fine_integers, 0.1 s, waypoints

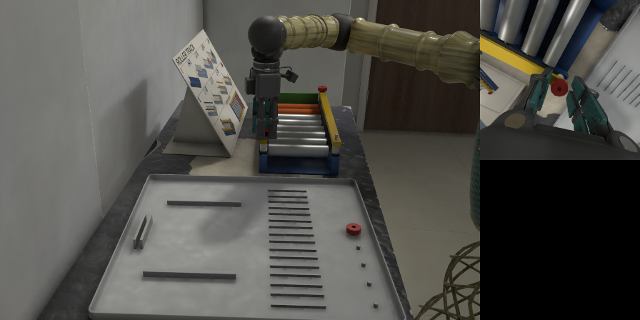R 643 -221 875, 0 0 -100, -15 99 0, 38. Base. Camera 720 989 1335, -1 -91 -41, -100 1 1
64262,-22101,87480,2353,-31312,75,3792,0,0,0

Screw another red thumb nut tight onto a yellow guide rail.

64328,-22083,87466,6305,-30773,76,3794,-4,4,0
